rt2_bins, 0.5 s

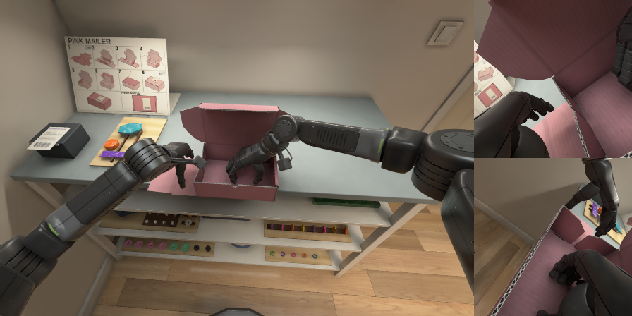R 494 -10 877, -3 0 -100, 4 100 0, 50, tips 16 18 124, 21 84 125, 4 83 124, -12 88 122, -27 89 109. L 505 177 907, 13 -1 -99, -99 4 -13, 95, tips 16 7 124, 21 -102 125, 4 -105 125, -13 -102 122, -27 -100 104. Base. Head 2 45. Camera 82 4 1409, 69 2 -72, 4 -100 0

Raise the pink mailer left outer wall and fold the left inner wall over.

0 128 128 128 128 128 128 85 128 128 128 128 128 128 128 128 128 128 128 128 128 128 128 127 134 129 128 126 128 2 128 128 128 128 128 128 128 128 128 128 128 128 128 128 128 128 128 128 128 128
